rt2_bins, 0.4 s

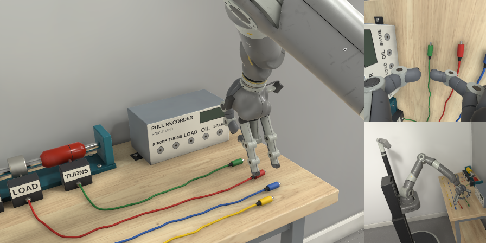R 647 -124 106, 37 -8 -93, -91 16 -38, 15, tips 0 -20 158, 30 124 157, 0 18 160, -30 124 157. Camera -81 598 624, 73 -54 -42, -62 -78 -5

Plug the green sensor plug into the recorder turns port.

0 133 129 118 133 145 128 230 128 128 128 128 128 128 128 128 128 128 128 128
